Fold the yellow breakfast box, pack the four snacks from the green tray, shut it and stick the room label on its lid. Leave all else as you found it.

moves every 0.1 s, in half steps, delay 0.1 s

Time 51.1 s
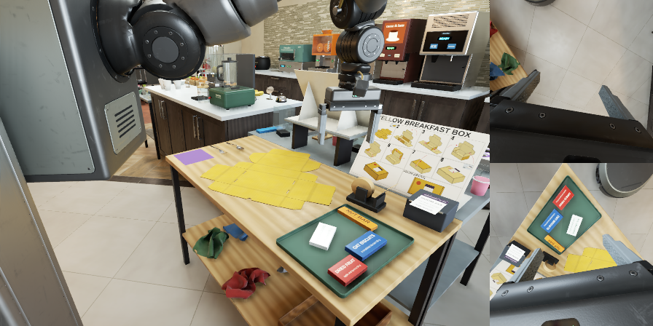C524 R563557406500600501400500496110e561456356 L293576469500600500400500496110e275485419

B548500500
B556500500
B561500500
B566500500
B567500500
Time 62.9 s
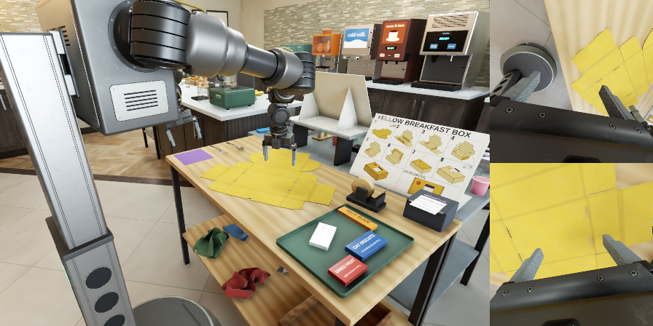C524 R535614504508598516590500457110e536520439 L435600525526596495596475511110e381503568

L508522430511550483500
L508522430511550483500
L507522429511550483500
L507522429511548483500
L507522432512544484500
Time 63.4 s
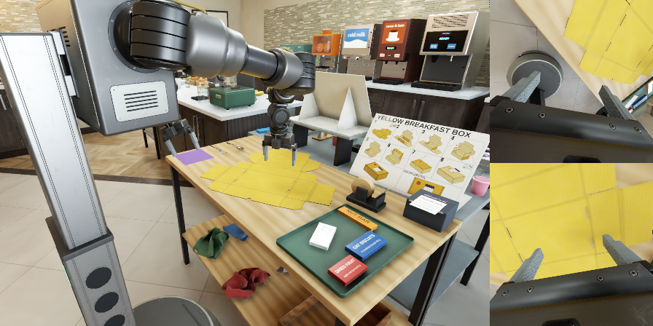C524 R535614504508598516590500457110e536520439 L437606507537593490587462467110e383518566

L507524432514542483500
L508524430515542481500
L507522432514540483500e485576472
L506516445512532487500
L503512459510522490500
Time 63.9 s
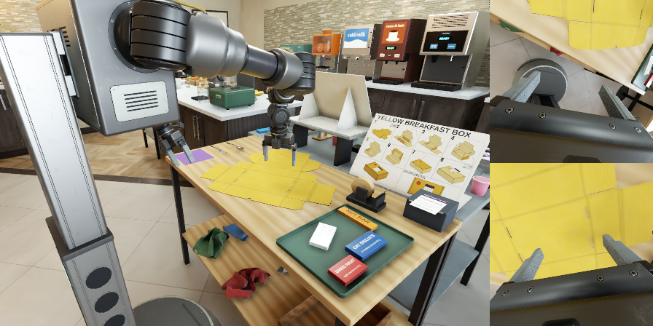C524 R535614504508598516590500457110e536520439 L439612490545588486563458435110e382535560

L502508477504512493500
hold
hold
L500498500500500500500
hold
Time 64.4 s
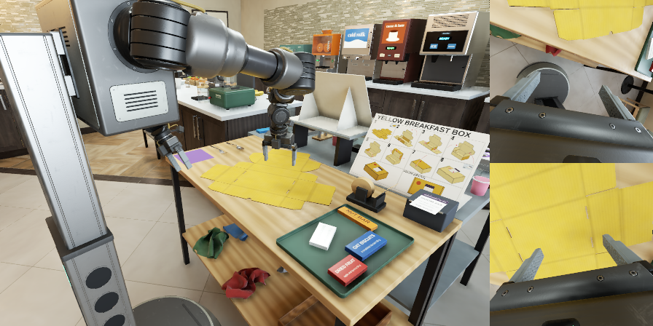C524 R535614504508598516590500457110e536520439 L439613486547587485556458429110e379540558

hold
hold
R497538509500500500493 L500500500500500500477
R498576520500500500485 L500500500500500500460
R496598524 L500500500500500500460
